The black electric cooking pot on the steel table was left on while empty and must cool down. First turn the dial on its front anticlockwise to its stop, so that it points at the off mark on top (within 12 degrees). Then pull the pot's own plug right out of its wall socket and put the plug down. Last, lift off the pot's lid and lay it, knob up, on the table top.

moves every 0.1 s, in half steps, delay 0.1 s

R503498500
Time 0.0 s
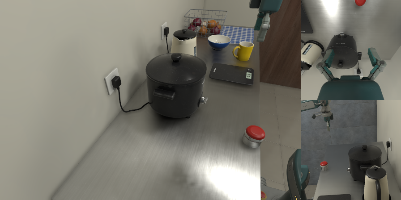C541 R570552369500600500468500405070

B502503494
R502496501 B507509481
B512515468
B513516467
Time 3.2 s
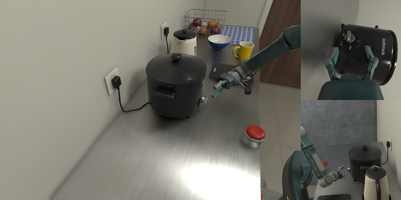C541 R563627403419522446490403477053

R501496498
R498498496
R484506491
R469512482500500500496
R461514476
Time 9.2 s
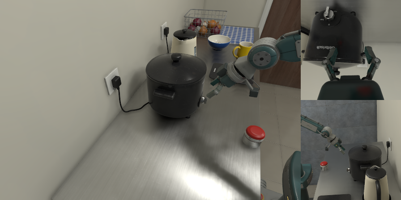C541 R547600374449581529459507409058

R418440470496500509500
R407454489497500508503
R398470507496498505500
R396484523498498503500
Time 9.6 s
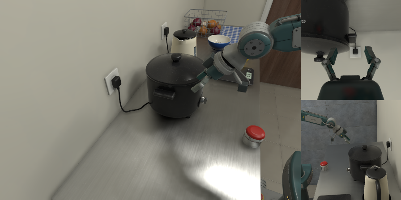C541 R529587367445579527459502409058

R400496536
R402504542
R401508547
R403506548500500503500
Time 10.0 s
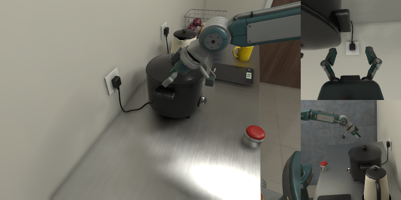C541 R507586373445579525459500409061

R403506548
R403506548
R404508546
R414508543
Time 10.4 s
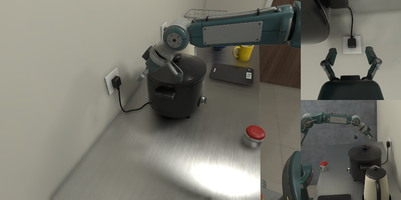C541 R485588382444579525459500409061

R432506535
R455502524
R482498511
hold
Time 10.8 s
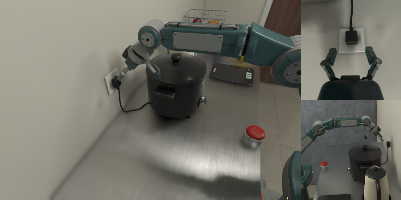C541 R470590389444579525459500409061

hold
hold
R502496501
R502498501500500500496
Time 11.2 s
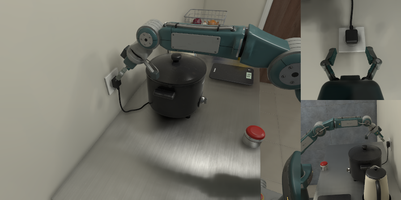C541 R469590390444579525459500409061

R490514503
R478530506500500500493
R473538510
R475536511500500500496
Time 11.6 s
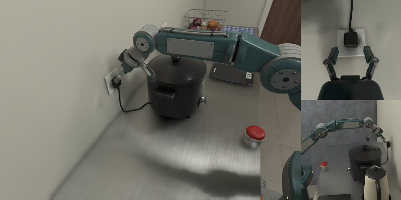C541 R466595391444579525459500409054

R477534511
R481528509
R488516506
hold
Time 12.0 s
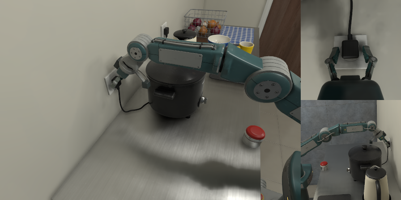C541 R461602393444579525459500409050

hold
R504494501499500502460
R504496501499500502460
R504496501500500500460
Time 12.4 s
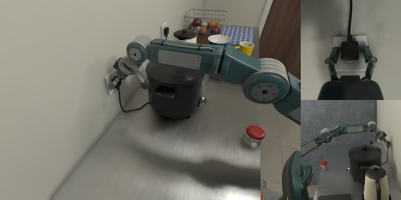C541 R460602393444579525459500409047

R503498500500500500460
R501498498500500500490
R501498498500500500490
R501498498500500500490
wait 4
R511498495
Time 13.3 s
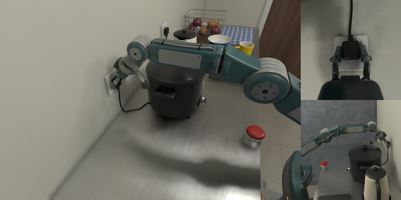C541 R460602393444579525459500409035

R520498490
R531498485
R536498482
R531496481
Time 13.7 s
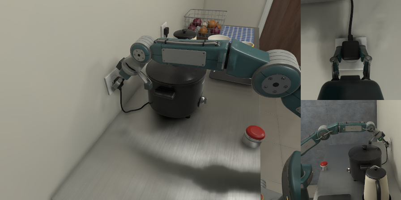C541 R464602392443579525459500409035

R528492478
R523486475
R517484470
R510488480
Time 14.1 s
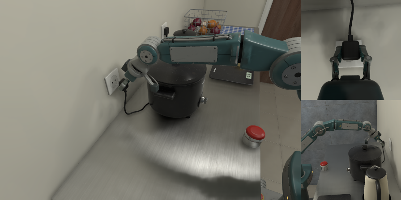C541 R469601385444579525459500409035

hold
hold
hold
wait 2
R506494502
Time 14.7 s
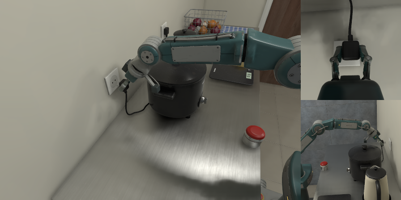C541 R469600385444579525459500409035

R506492502
hold
hold
hold
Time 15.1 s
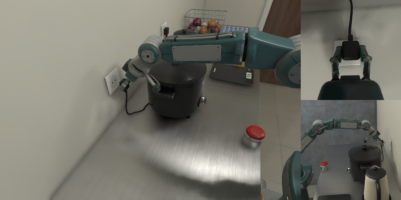C541 R470600385444579525459500409035

R502504487508490493500
R500512470516478485500
R499518457521468478500
R498520452522464474500
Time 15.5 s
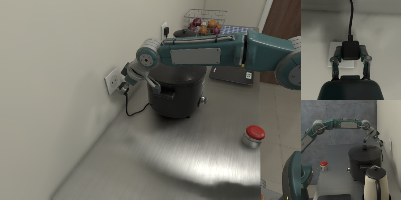C541 R469602381447581525470510405035

R498522449523462472500
R498524449523462472500
R499524450524462473500
R498526452524462473500
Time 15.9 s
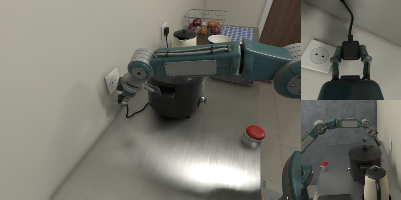C541 R468607370457586526501530405035

R499530454523462472500
R500532460523462472500
R500538466524462473500
R498548472524462473500
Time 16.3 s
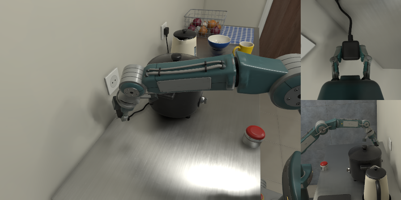C541 R468614360466589531535542416035

R500558483524462473500
R501566491523464475500
R501560496516472482500
R501550498509484487500
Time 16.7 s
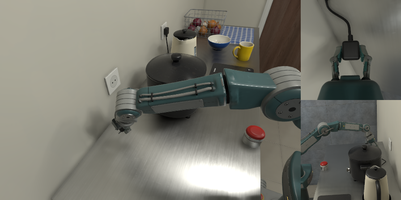C541 R467628356474588539564546438035

R503536502505494494500
R504528501
R504514501
R502504501499500502500
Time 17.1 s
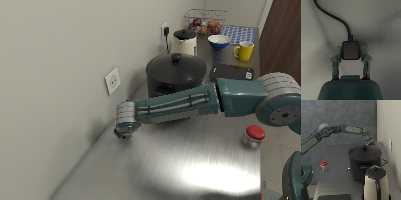C541 R467636356476588541569545443035

hold
R503498502
R503498502500500500523
hold
hold
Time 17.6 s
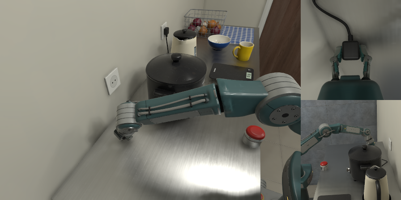C541 R467636356475588541568546443036

hold
hold
hold
R504492498500500500505
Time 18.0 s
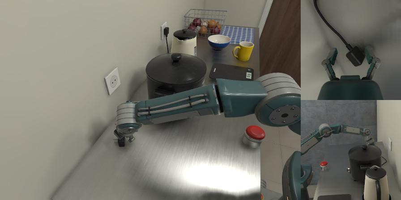C541 R467637356475588541568546443058

R510474490
R516452482499500502506
R521430478496502502500
R523416482495506504500
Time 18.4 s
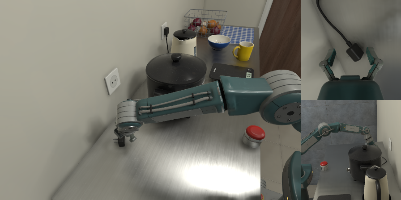C541 R469632354475588541568546443064

R523404499490514507500
R525398520482522511500
R525394533479524515500
R524396535479526515500
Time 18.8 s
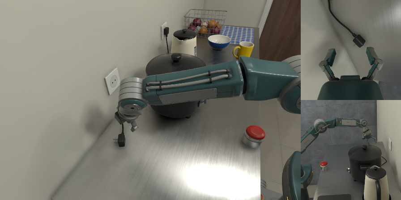C541 R473613353474590536560544433064

R524396535478526516500
R524398538478526516500
R528400540478526516500
R535406543477526515500
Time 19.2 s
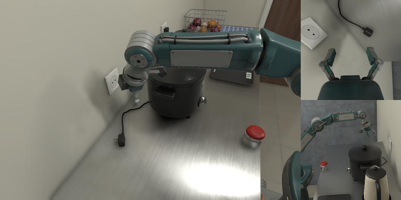C541 R478591361469591527541538417064

R548416553477528515500
R560432561479526515500
R570450566479524515500
R578468569481522513500
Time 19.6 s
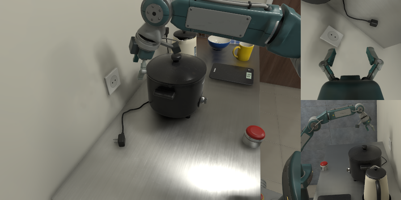C541 R487573372463591518519526405064

R581484572485520511500
R584496571486518509500
R585502570486518509500
R585502570487518511500
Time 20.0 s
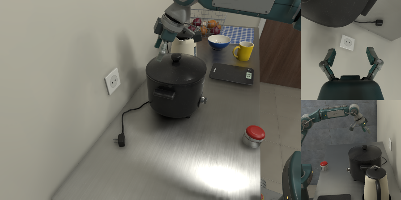C541 R503570387458590512502515401064

R582502570487516511500
R580502566486516509500
R567500554488514506500
R550498539492510504500
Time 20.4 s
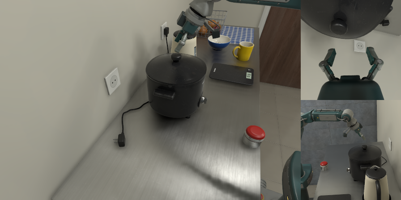C541 R521571402452587509489504401064

R526498522
R510498507499502502500
hold
hold
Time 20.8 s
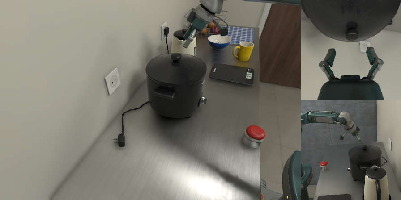C541 R527571408450586508484500401064

hold
hold
R502498497
R501498496
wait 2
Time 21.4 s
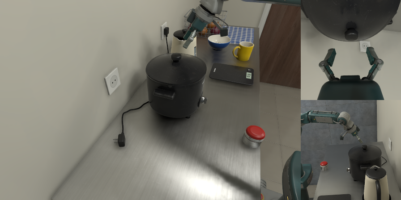C541 R527571407450587508484500401064

hold
R492518501
R480538500500500500495
R474546501
R477540501502500501492
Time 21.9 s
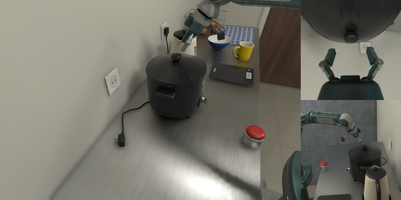C541 R524576407451587508484500401064

R479538502
R483532503500500500500
R492516501
hold
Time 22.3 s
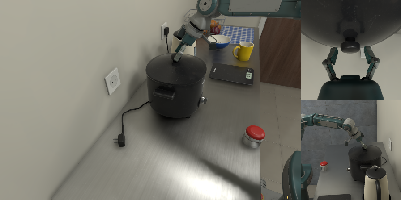C541 R520584408451587508484500401056

R503496500
R503498500500500500460
R503498500500500500460
R503496500500500500460
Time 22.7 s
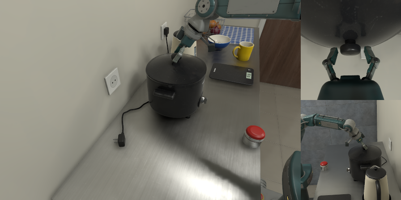C541 R519585408451587508484500401055

R503496500500500500460
R502496501500500500490
R502496501500500500490
R503496500500500500490
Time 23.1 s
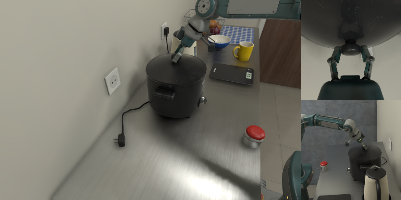C541 R519585408451587508484500401042

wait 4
R501480498
R501462498
R503450500
R503452500
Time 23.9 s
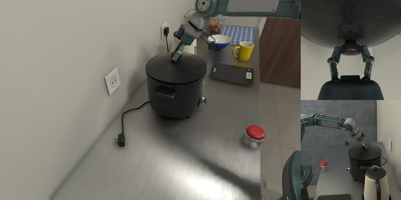C541 R519582408451587508484500401042

R503468500
hold
hold
R501494476
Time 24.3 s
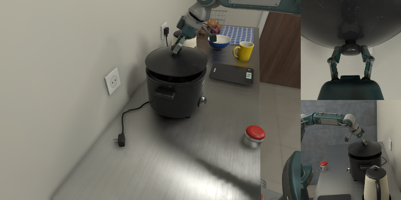C541 R519576408451587508484500401042

R498494449
R493492418
R490492401
R489492393
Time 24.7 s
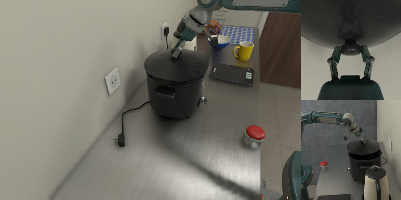C541 R518576396451587508484500401042

R490494391
R490492391
R490492391
R490492391
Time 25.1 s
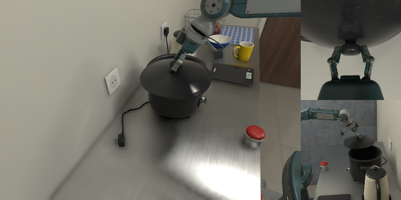C541 R515576375451587508484500401042

R489494393
R491498394
R492504395
R492518400
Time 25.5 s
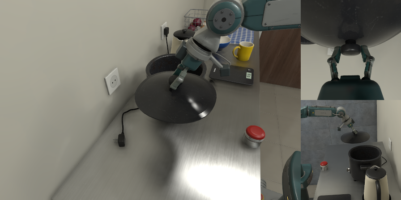C541 R513576352451587508484500401042

R493534408
R494556424
R496572440
R498584459
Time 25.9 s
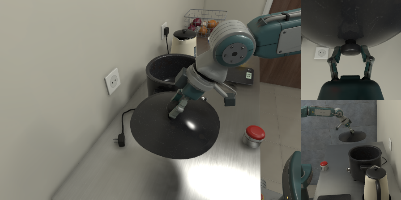C541 R510584332451587508484500401042

R501588476
R504594488
R505592494
R504592495
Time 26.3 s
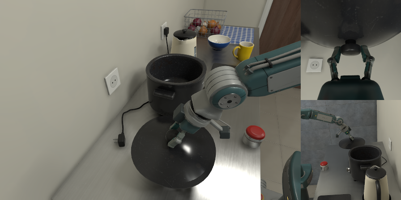C541 R510605325451587508484500401042

R502588494
R504574495
R504554498
R504536501
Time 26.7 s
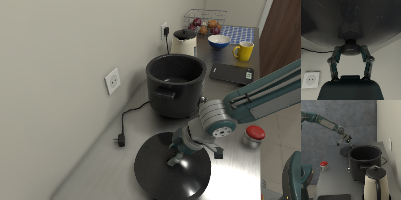C541 R509625324451587508484500401042

R504522501
R504508501499500502500
hold
hold
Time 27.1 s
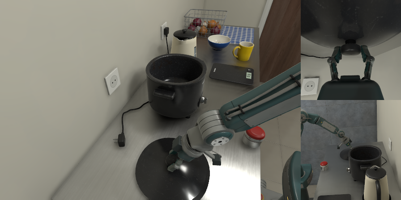C541 R510631323451587508484500401042

R502498501500500500514
hold
hold
hold
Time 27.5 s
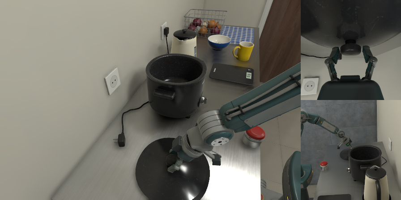C541 R509631324451587508484500401056

R504494501499500502506
R513482499
R521466498500500500508
R530446497
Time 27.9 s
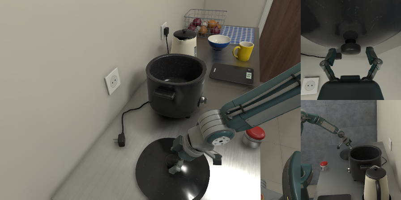C541 R510630323450587508484500401062

R535432496
R535422496
R532416496
R530414497
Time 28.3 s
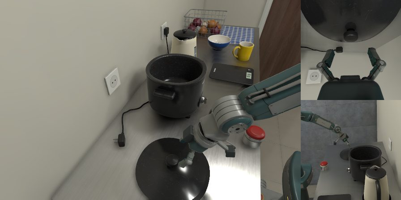C541 R517617322451587508484500401069

R528420496
R522434497
R517450500
R510472500
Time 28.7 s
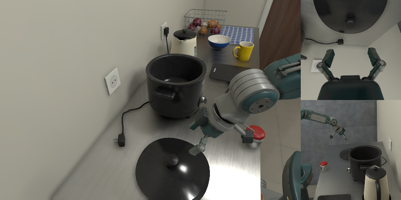C541 R522601321451587508484500401069

hold
hold
hold
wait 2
R504498505
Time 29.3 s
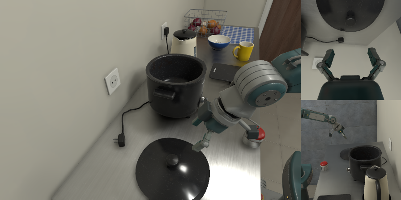C541 R523597321451587508484500401069

hold
hold
R502496501
hold
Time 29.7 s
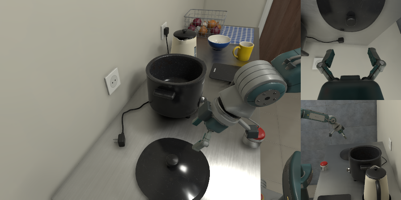C541 R523598322451587508484500401069

hold
hold
hold
hold
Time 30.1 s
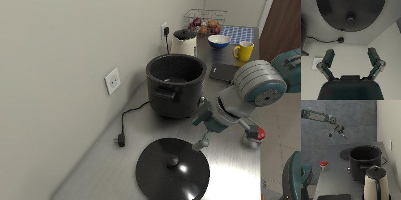C541 R523598322451587508484500401069

hold
hold
hold
hold
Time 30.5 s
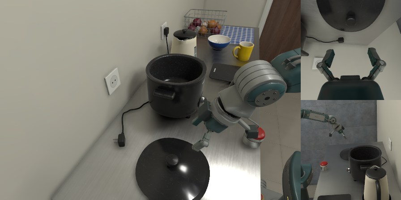C541 R523598322451587508484500401069

done
